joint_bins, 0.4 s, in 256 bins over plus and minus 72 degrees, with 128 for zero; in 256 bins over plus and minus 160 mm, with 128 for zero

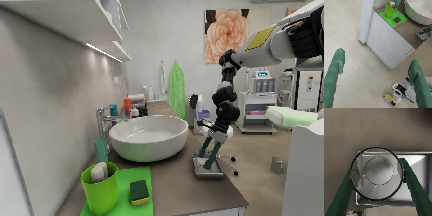R joints 91 84 -113 131 -20 -45 -71, 385 -440 806, 44 -1 -90, -3 -100 0, 78. L joints 117 123 -53 130 -60 54 -94, 323 458 1273, 51 -64 -58, -74 -67 9, 124. Torso joints 458. Camera 627 198 1220, -9 -97 -22, -99 11 -7

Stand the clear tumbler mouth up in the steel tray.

128 128 128 128 128 128 128 209 128 128 128 128 128 128 128 255 128
